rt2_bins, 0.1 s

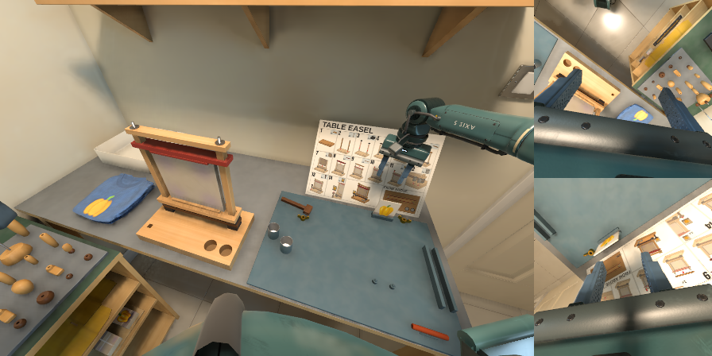R 522 -479 195, 0 1 -100, 75 66 1, 51. L 290 300 440, 0 0 -100, 0 100 0, 110. Base. Camera 112 -14 608, 74 -13 -66, -17 -99 0

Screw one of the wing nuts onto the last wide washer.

0 121 115 116 128 128 128 137 128 128 128 128 128 128 0 128 128 128
